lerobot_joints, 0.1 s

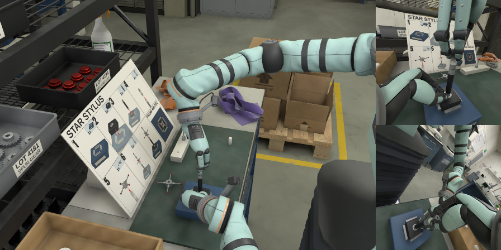R joints 72 32 -63 76 135 -91 -41, 456 -14 1020, 0 -2 -100, -49 87 -1, 3, tips 12 31 104, 21 45 105, 6 49 105. L joints 33 37 -54 105 32 -42 101, 455 6 927, 1 -75 -67, -100 -1 0, 0, tips 15 -32 105, 14 -46 105, 5 -37 61. Torso joints 340. Base. Camera 285 649 1649, 24 -77 -59, -96 -28 -2
{"right_j1.pos": 72.3, "right_j2.pos": 31.9, "right_j3.pos": -62.9, "right_j4.pos": 76.0, "right_j5.pos": 135.5, "right_j6.pos": -91.0, "right_j7.pos": -40.9, "right_grip.pos": 4, "right_thumb_x.pos": 11.5, "right_thumb_y.pos": 31.1, "right_thumb_z.pos": 104.0, "right_index_x.pos": 20.6, "right_index_y.pos": 45.2, "right_index_z.pos": 105.3, "right_middle_x.pos": 5.6, "right_middle_y.pos": 48.7, "right_middle_z.pos": 105.3, "left_j1.pos": 33.0, "left_j2.pos": 36.8, "left_j3.pos": -54.4, "left_j4.pos": 104.7, "left_j5.pos": 32.4, "left_j6.pos": -41.9, "left_j7.pos": 101.4, "left_grip.pos": 0, "left_thumb_x.pos": 15.0, "left_thumb_y.pos": -32.1, "left_thumb_z.pos": 104.6, "left_index_x.pos": 13.8, "left_index_y.pos": -45.9, "left_index_z.pos": 104.8, "left_middle_x.pos": 5.4, "left_middle_y.pos": -37.0, "left_middle_z.pos": 61.3, "t1.pos": 339.8, "forward.pos": 0.0, "left.pos": 0.0, "turn_left.pos": 0.0}

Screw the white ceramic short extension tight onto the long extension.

{"right_j1.pos": 69.7, "right_j2.pos": 39.7, "right_j3.pos": -64.7, "right_j4.pos": 90.9, "right_j5.pos": 116.0, "right_j6.pos": -69.3, "right_j7.pos": -15.9, "right_grip.pos": 0, "right_thumb_x.pos": 13.8, "right_thumb_y.pos": 41.4, "right_thumb_z.pos": 101.3, "right_index_x.pos": 19.3, "right_index_y.pos": 39.5, "right_index_z.pos": 103.6, "right_middle_x.pos": 5.4, "right_middle_y.pos": 42.5, "right_middle_z.pos": 103.2, "left_j1.pos": 33.0, "left_j2.pos": 36.7, "left_j3.pos": -54.5, "left_j4.pos": 104.3, "left_j5.pos": 32.4, "left_j6.pos": -41.8, "left_j7.pos": 101.3, "left_grip.pos": 0, "left_thumb_x.pos": 13.1, "left_thumb_y.pos": -31.1, "left_thumb_z.pos": 104.0, "left_index_x.pos": 13.6, "left_index_y.pos": -47.3, "left_index_z.pos": 105.4, "left_middle_x.pos": 5.4, "left_middle_y.pos": -37.0, "left_middle_z.pos": 60.6, "t1.pos": 339.7, "forward.pos": 0.1, "left.pos": 0.2, "turn_left.pos": 0.0}
